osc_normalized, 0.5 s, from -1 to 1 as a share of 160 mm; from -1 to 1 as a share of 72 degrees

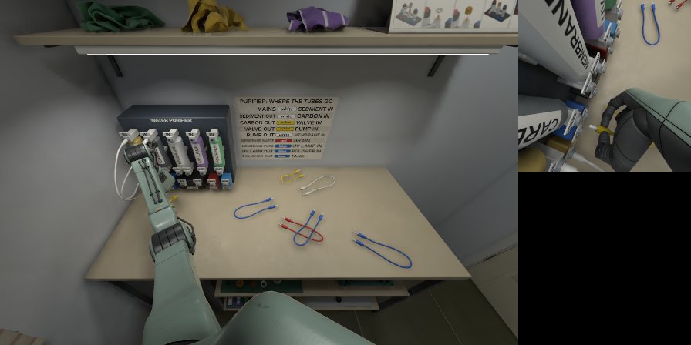R 760 -389 139, 75 -1 -67, -64 -27 -72, 0, tips 22 41 129, 29 66 131, 8 55 75, -14 52 66. Base. Head -63 43. Camera 67 -74 758, 33 -66 -68, -89 -45 0

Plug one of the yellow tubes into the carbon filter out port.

[0.010, -0.032, -0.001, 0.003, -0.006, -0.007, 1.00, 0.016, 0.008, -0.004, 0.000, 0.000, 0.000, 0.000, 0.000, 0.000, 0.000, 0.000, 0.000, 0.000, 0.000, 0.000, 0.000, 0.000]
